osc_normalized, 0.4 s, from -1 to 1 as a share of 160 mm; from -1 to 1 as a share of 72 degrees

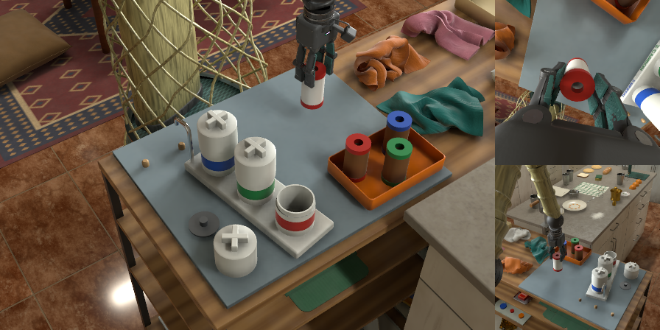R 653 -297 970, -1 0 -100, -16 -99 0, 50. Camera 1242 -1319 1940, -41 53 -74, 81 59 -2

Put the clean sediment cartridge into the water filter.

[0.257, -0.514, 0.100, 0.000, 0.000, 0.000, 0.21]
